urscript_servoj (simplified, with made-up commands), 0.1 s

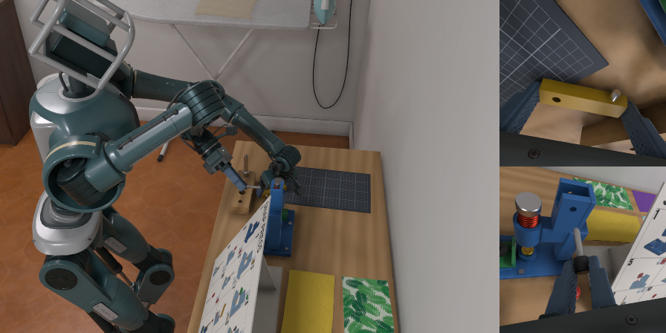R joints 119 -9 -126 110 -98 90 -66, 421 -53 206, 59 -52 -62, -21 -84 50, 15. L joints 78 2 -112 43 -95 88 -24, 545 141 20, -12 42 -90, -94 -35 -4, 92. Torso joints 387. Base. Camera 297 -1214 1173, 10 79 -61, 99 -12 1
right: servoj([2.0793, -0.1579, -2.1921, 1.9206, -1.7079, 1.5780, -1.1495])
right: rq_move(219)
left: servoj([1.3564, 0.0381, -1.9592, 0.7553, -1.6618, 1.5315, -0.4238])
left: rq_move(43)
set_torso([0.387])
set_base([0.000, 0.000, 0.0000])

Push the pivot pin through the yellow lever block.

right: servoj([2.0799, -0.1576, -2.1918, 1.9221, -1.7079, 1.5783, -1.1485])
right: rq_move(255)
left: servoj([1.3633, 0.0427, -1.9576, 0.7671, -1.6605, 1.5365, -0.4192])
left: rq_move(66)
